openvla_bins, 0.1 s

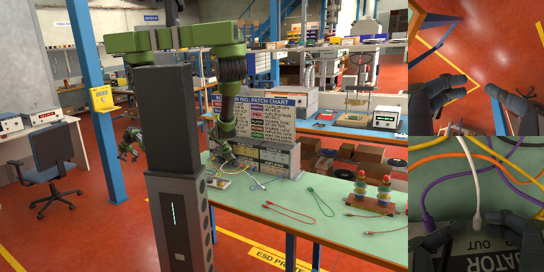R 153 180 1904, 10 84 54, -87 -19 45, 27, tips 0 -23 130, 12 21 130, -12 21 130. L -490 167 1862, 6 81 58, -99 11 -5, 27, tips 0 22 130, 12 -22 131, -12 -21 131. Base. Camera 838, -9 -94 -33

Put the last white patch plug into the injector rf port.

124 123 122 128 128 128 54 128 128 128 128 128 128 128 128 128 134 129 127 130 120 122 54 128 128 128 128 128 128 128 128 128 128 128 128
